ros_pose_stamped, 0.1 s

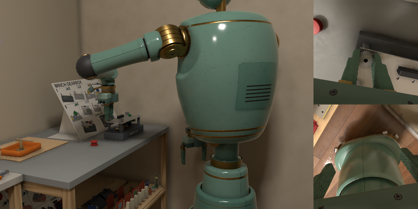R 283 -39 683, 0 0 -100, 0 -100 0, 110. L 446 335 903, 0 0 -100, 63 -78 0, 21. Base. Camera -1004 871 1202, 87 -47 -15, -48 -88 0
right_pose: {position: {x: 0.2826, y: -0.0393, z: 0.6826}, orientation: {x: 1.000, y: 0.000, z: 0.000, w: 0.000}}
right_gripper: {position: 0.1100}
left_pose: {position: {x: 0.4464, y: 0.3349, z: 0.9027}, orientation: {x: 0.943, y: 0.334, z: 0.001, w: 0.001}}
left_gripper: {position: 0.0210}
base: {forward: 0.0000, left: 0.0000, turn_left: 0.000}

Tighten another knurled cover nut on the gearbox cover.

right_pose: {position: {x: 0.2824, y: -0.0391, z: 0.6827}, orientation: {x: 1.000, y: 0.000, z: 0.000, w: 0.000}}
left_pose: {position: {x: 0.4468, y: 0.3351, z: 0.9023}, orientation: {x: 0.997, y: 0.083, z: 0.000, w: 0.001}}
left_gripper: {position: 0.0000}
base: {forward: 0.0000, left: -0.0001, turn_left: 0.000}
